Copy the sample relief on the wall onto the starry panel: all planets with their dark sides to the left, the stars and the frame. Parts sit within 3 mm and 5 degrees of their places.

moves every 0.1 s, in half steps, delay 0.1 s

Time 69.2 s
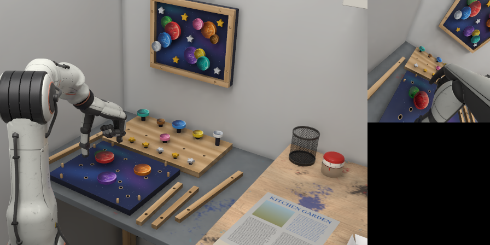C527 R445701598500600500569500573078t521497677i521631678m509561606r486557594l470556584e431605472

R529494516501502502500t500503500i500492500
R551490530501504502500t500507500i500488500
R567488543504506502500t500511500i500487500
R580488551506510501500t500511500i500487496r500500501
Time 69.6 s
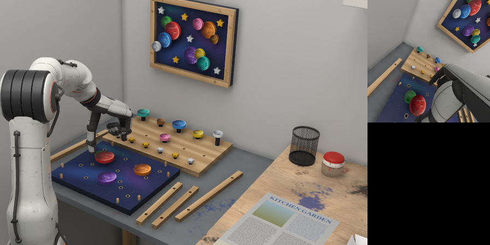C527 R451700602499600500570501572069t521502677i522624678m509561606r486557593l470556584e432606475

R584492553507512503500t500510500i500488488
R584494553508514501500t500510500i502488481
R586496552511516502500t500509497i502489484
R583498551511516502500t500509491i502491491
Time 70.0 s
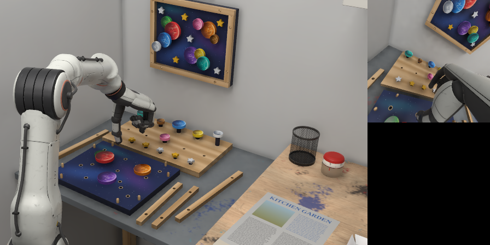C527 R468699614497600504575500566046t521516677i522605665m509561606r486557594l470556584e436610486

R579506549511516502500t500510484i500497498
R574516545511516502500t501510481i500498500
R561528537510516500500t502511487i500499500
R543536526509512499500t499500503i500496499m500500499r500500499
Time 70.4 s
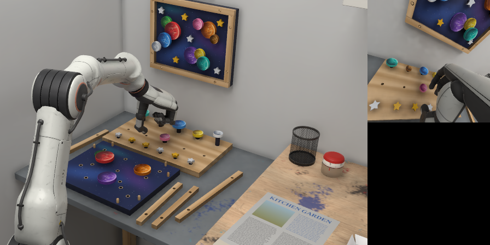C527 R485700626495599511583499556028t522530661i524597657m509561606r486557594l470556584e442615497

R525540514509508499500t499495505i500499499m500501500
R511530505506506498500t500500497
R503520500t502504493i500501500
Rt501505495
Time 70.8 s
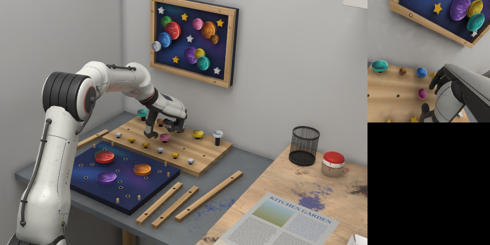C527 R492709630495599515586496550025t523532658i524596656m509562605r486557593l470556584e444619503

Rt501503499
R500498497t500504499i500498500m500500499
Rt500501500i500500501m500499500
R501498502m500499500
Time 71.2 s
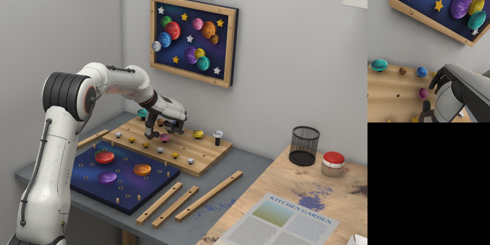C527 R492710630496599516587496550021t524536655i524596656m509562605r486557593l470556584e444619503

R503502510t500500501i500501500m500500501
R504506517t500501500
R505510514
R503510508
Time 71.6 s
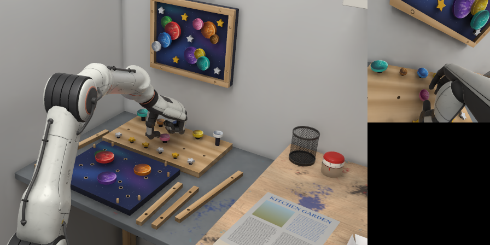C527 R493711632496599515587496550021t524537655i524596657m509562606r486557593l470556584e445620505

R501512502
R500510500
R500506497
R500502497
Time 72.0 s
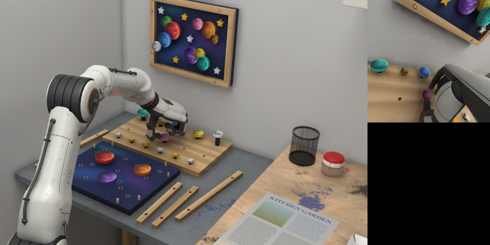C527 R493714634496599515586496550020t524537655i524597657m509562606r486557593l470556584e445622507

hold
hold
Rt500504500i500496500
Rt501505500i501495500
Ri501495500
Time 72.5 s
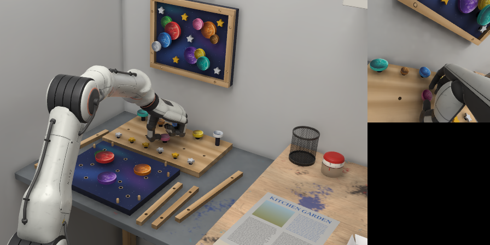C527 R493714634496599516587496550019t524538655i524596657m509562606r486557593l470556584e445622507

Rt500497500i500495500
Ri500495500
Rt500501499i500498499m500500499
Ri500498498m500500496r500500497l500500498
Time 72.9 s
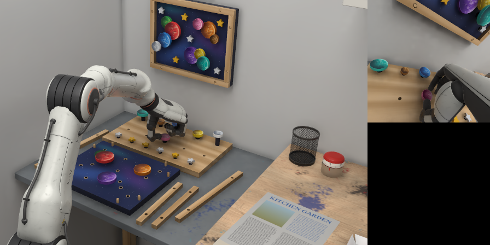C527 R493714634496599516587496550016t524538655i525590657m509562606r486557593l470556584e445622507

Rt501506499i501496499m500500496r500500496l501500496
Rm500500496r500500496
Rm500500496r500501497l500501497
Rl500501498
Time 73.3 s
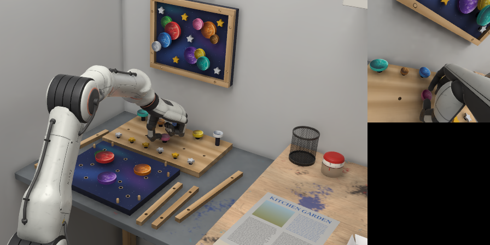C527 R493714634496599516587495550014t524540655i525589657m509562601r486557590l470556581e445622507

R499496498i500496498r499501498
R499490498t500505498i500495498m500500498r499501498l501500499
R500480497t501507498i501494498m500501498r500501498l500501498
R500474497i501493497m500501497r500501497
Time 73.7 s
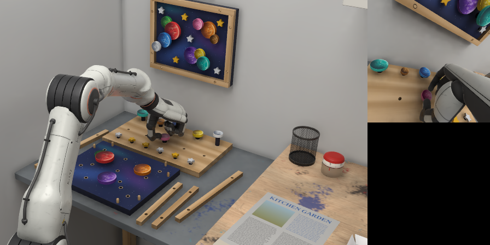C527 R493713634496599516587496550014t524540655i525589657m509562598r486558587l470557579e445621507

R500474497t501508497m500501497l500501498
R498474494
R491468477t501509496i502491496m500500498r500501498l501500498
R477464455
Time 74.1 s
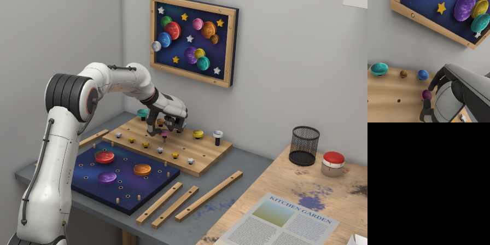C527 R492707633496599516586496550014t524540655i525589657m509563594r486559584l469558576e444619504

R464462430t501511496i502490496m500500497r500501497l500501498
R457470413498502501500
R454484405i502489495m500501497r499501497l500501498
R453500403498502501500
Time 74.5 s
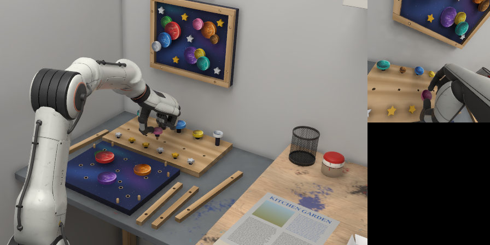C527 R486701620496599517587495549014t524540655i525589657m509563592r486560582l469559574e440612492

R456514411
R461524422
R467530433
R474530447
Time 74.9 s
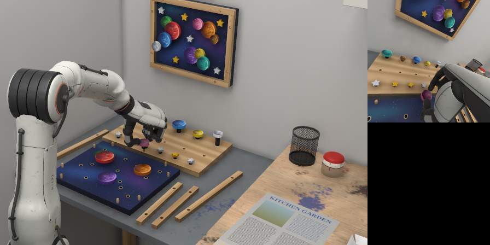C527 R476703602497598517587495549015t524540655i525589657m509564590r485560580l469559573e435606475

R483524466
R490516480
hold
hold
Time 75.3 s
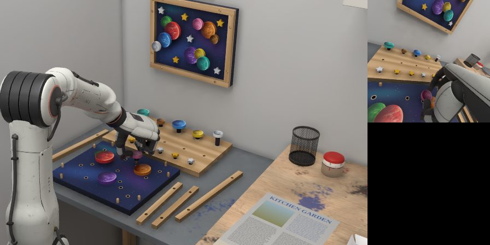C527 R472708594496599517587495549015t524540655i525589657m509564590r485560580l469559573e434605469

hold
hold
R500500497500508500500
R502502496500516500500
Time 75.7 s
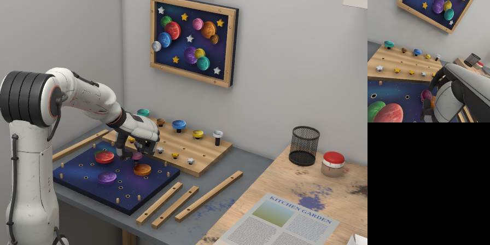C527 R472709593496599516587496549015t524540655i525589657m509564590r485560580l469559573e434605469

R503504498500514500500
R502504499
R502504499500502500500
R500504497
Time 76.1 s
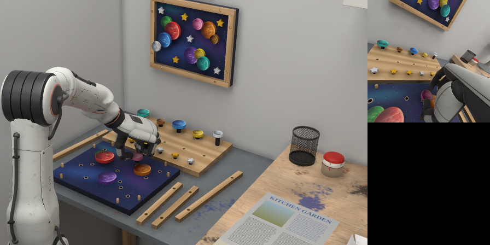C527 R473710593497599516591496541015t524540655i525589657m509564590r485560580l469559573e434605472

R500504497
hold
R499502498
R499504498
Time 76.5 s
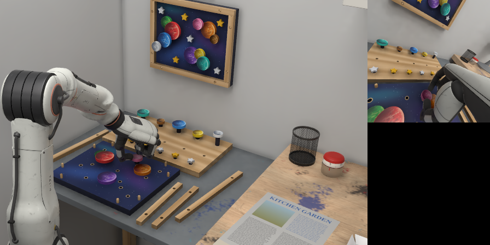C527 R473711593497599516591496541015t524540655i525589657m509564590r485560580l469559573e434606472

R500506497
R502506499
R502506499
R500506497
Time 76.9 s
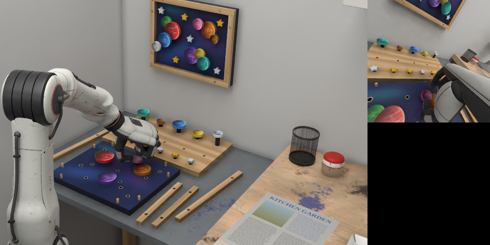C527 R472712593497599516591496541015t524540655i525589657m509564590r485560580l469559573e434606473

R500506497
R499506498
hold
R500498497
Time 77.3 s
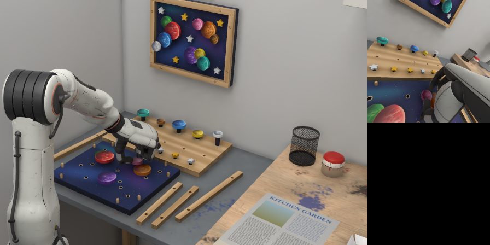C527 R472714593497599516591496541015t524540655i525589657m509564590r485560580l469559573e434606473

hold
hold
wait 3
Rt502509497i501492497m500500499r500501499l500500499
Rt500503499i500497499m500500499l500500499
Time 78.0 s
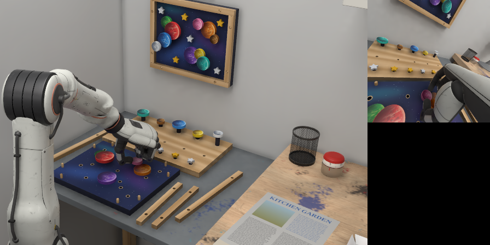C527 R472714593497599516591496541015t524540655i525589657m509564590r485560580l469559573e434606473

Rt500499500i500501500m500500501r500499500l500500501
Rt500498500m500500501r500499501l500500501
Rt500497500i500503500
Rt499496500i499506500m500499502r500500502l501499502
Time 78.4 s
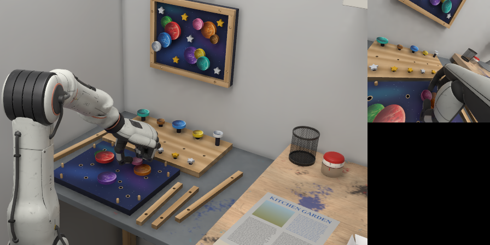C527 R472713593497599516591496541016t524539655i525590657m509564590r486560580l468559573e434606473

Rt500497500i499506500m500499507r500500505l500500504
Rt500499500m500500508r500499505l502498506
Ri499502499m500500509r500496506l501499505
Rm500499507r500497506l502497505
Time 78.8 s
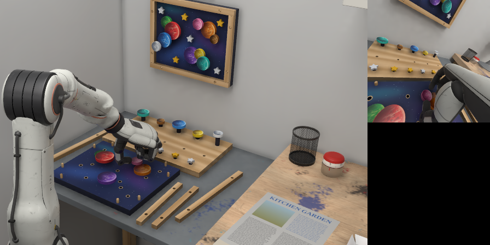C527 R472714593497599516591496541022t524536655i524596657m509563599r486558586l469557579e434606473

Rm500499506r500498505l501498504
R500492500l501499504
R503484500m500500502r500500503
R513476511500504500500r500501502
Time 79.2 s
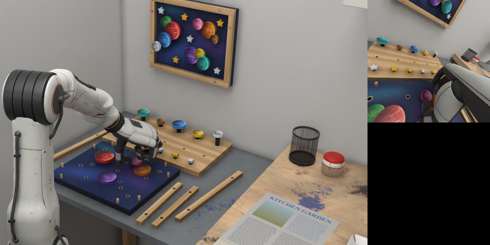C527 R472713593497599516591496541022t524536655i524597656m509562605r486556592l470555584e434606473

R527472525500508500500r500501502
R547476545500512500500
R566484561500516500500
R572494569500516500500
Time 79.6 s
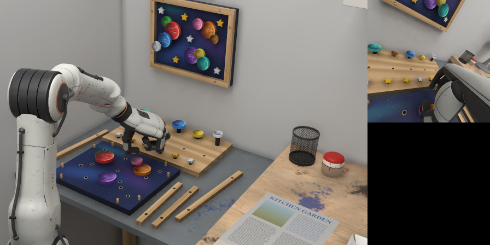C527 R480708601498599516594496534022t524536655i524597656m509562605r486557594l470556584e435607478

R574496572500514497500
R573498571502514496500
R574498570503514498500
R572498566503514498500
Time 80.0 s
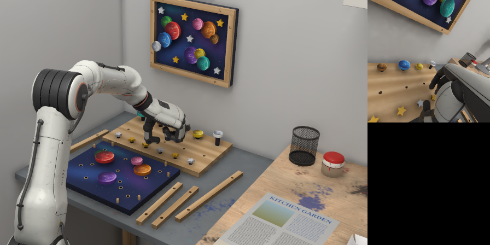C527 R496707616500599515597496524022t524536655i524597656m509562605r486557594l470556584e441614496

R570498563503514498500
R564500562503512498500
R561504557502510499500
R552504549500508497500
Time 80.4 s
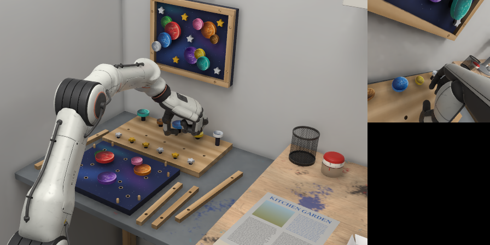C527 R511708631501599515599497514022t524536655i524597656m509562605r486557594l470556584e448626511

R544504540502506496500
R530502528
R519502516
R507500507
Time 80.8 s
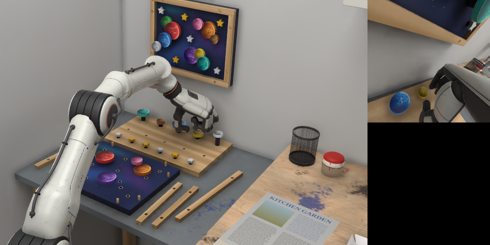C527 R519709639502599515599496511022t524536655i524597656m509562605r486557594l470556584e453638522

R503498500
hold
hold
R505502507
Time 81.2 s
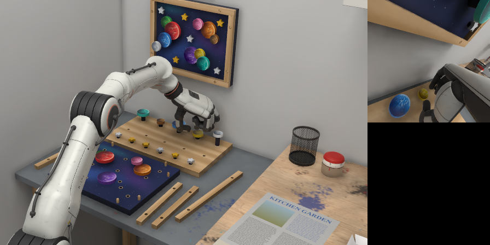C527 R519709639503599516599495511022t524536655i524597656m509562605r486557594l470556584e454638522

R509506513
R509512513501502502500
R509512509
R504512502
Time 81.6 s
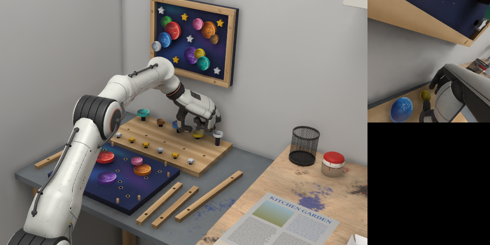C527 R521712642502599516599496510022t524536655i524597656m509562605r486557594l470556584e455643525

R502510499
R499508498
R499504498
R500500497
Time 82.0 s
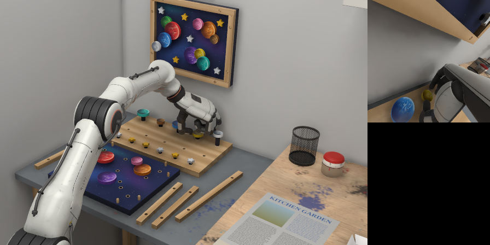C527 R521714642502599516599496510022t524536655i524597656m509562605r486557594l470556584e455643525

R500498497
Rt500503499i500498500
Rt501505499i501495500
hold
Ri500495500
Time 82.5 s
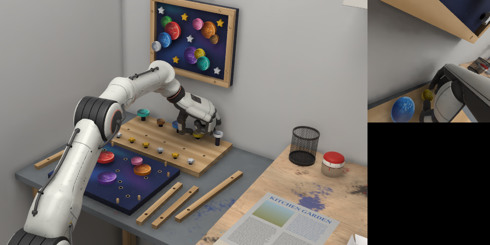C527 R521714642503599516599496510018t524539655i524595656m509562605r486557594l470556584e455643525

Rt500498500i499500500
Rt499501499i500497499m500500498r500500498l500500499
Rm500500496r500501496l500500497
Rt500503499i501496499m500500496r500500496l501500496
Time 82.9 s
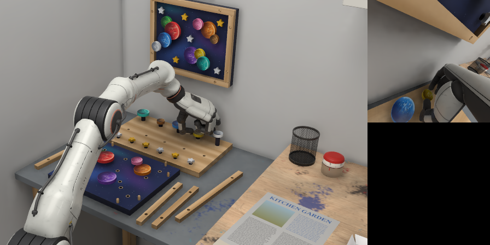C527 R521714642503599516599496510016t524540654i524592656m509562604r486557593l470556584e455643525

Rt501504499i501496499m500500496r500501496
Ri501495499m500500496r500501497l501501497
Rt501505499i501494498m500500496r500501496l500501497
R500494497t500504499i500495499m500500496r500501496l500501497
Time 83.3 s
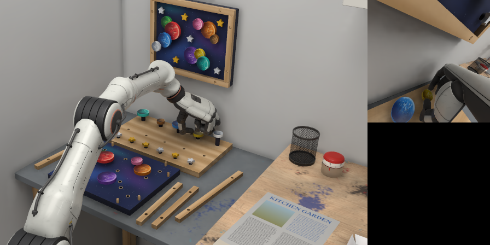C527 R521714642503599516599496510016t524540654i525591656m509562599r486558588l470556580e455643525

R500490497m500500496r500501496l500501497
R500482497m500500496r500501496l501501497
R500476497i501496498m500500496r499501496l500501497
R500474500m500501496l500501497
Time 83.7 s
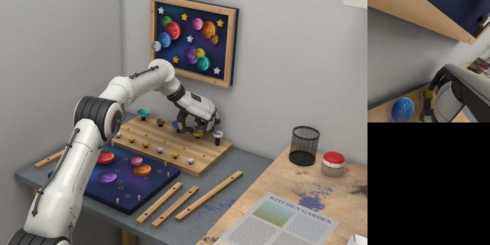C527 R521712642503599516599496510016t524540655i524591657m509562594r486559583l470558576e455643525

R498476497r499502498
R485476479
R469474460
R451468439500502500500t501505499m500501499r500501499
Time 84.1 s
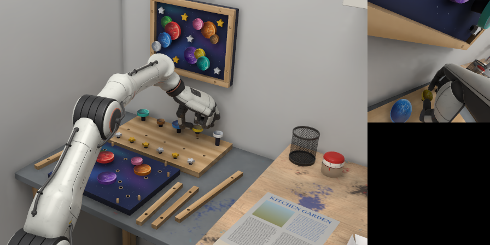C527 R520708641502599516599496510016t524540655i525591657m509563590r485560580l469559573e454640524

R438468424499504498500t501506498i501494497
R432472416499504498500t501507498
R430478415498504501500t501508497i501493497
R431488414497506502500t500509497i501492497
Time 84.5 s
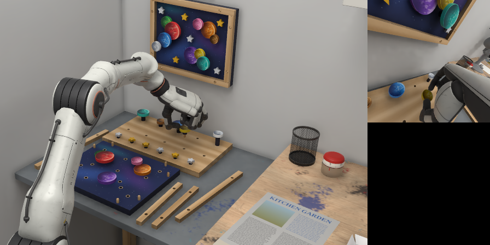C527 R506701624504598517600494508016t525540655i525591657m509564589r486561580l469559573e444620504

R430494412497506502500t501510496i502491496
R429498411497506502500l500501499
R431496414496506501500t501511496i502490496
R429498415496506501500
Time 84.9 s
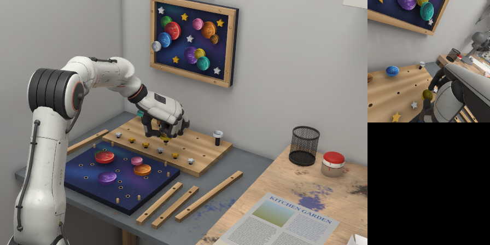C527 R490700606504598518600495504016t525540655i525591657m509564589r486561580l469560572e437610488

R428500414497506502500
R429500411497506502500
R431500414497506502500
R435504419497506502500
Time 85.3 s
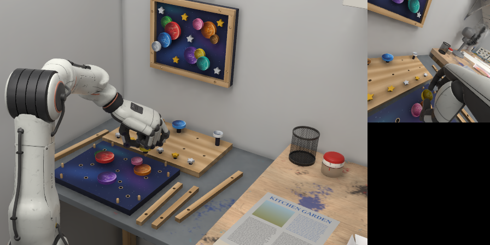C527 R475700587505598517600495499016t525540655i525591657m509564589r486561579l468560572e432605471

R439512425497506502500
R451524439497506502500
R464534457
R480534475497502502500
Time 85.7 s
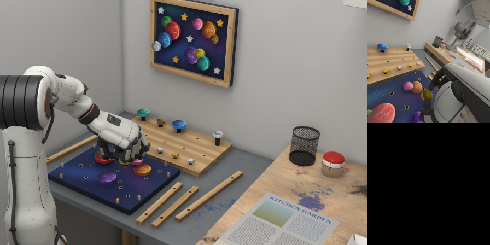C527 R463704572506598517600495495016t525540655i525591657m509564589r486561579l468560572e431604462

R493524490497502502500
R500512497t501509497i501491496
Rt500506498i500494497
R502498499500500500500t500505498i500495498
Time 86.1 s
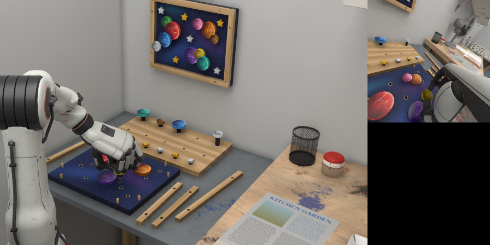C527 R461709570505599516600495494016t525540655i525591657m509564589r486561579l468560572e431604463

hold
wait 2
R499500498
R498502497
R499506496500498500500
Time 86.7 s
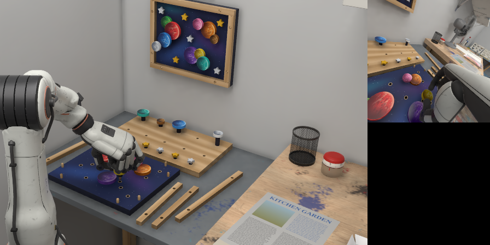C527 R461709570505599516600495494016t524540655i524591657m509564589r486561579l468560572e431604463

R500508497
R502506499
R502504499
R502504499
